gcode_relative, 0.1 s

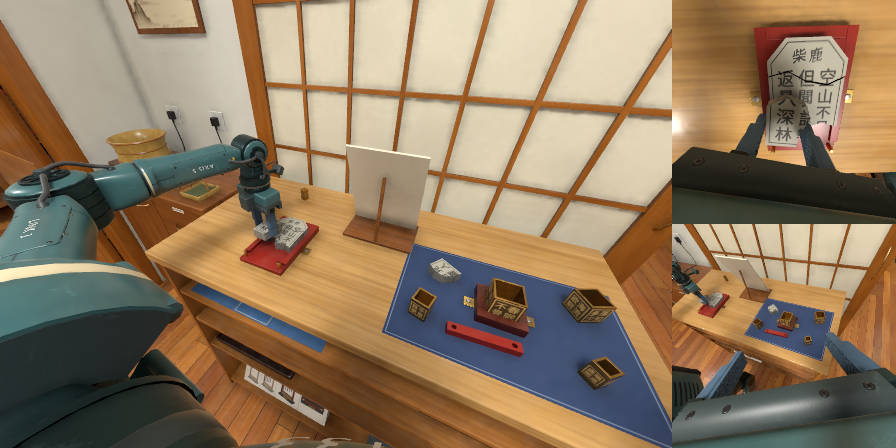R 287 -255 398, 64 44 -63, 61 -79 7, 110. L 450 484 65, 0 -1 -100, -13 -99 1, 47. Base. Head 32 36. Camera 104 46 465, 68 43 -59, 53 -85 0

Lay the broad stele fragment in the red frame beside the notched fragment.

T2 G91 G1 X0.0 Y0.0 Z0.0 A0.0 B0.0 C0.0 S37.4
M100 (base) 3.9 -11.9 1.4
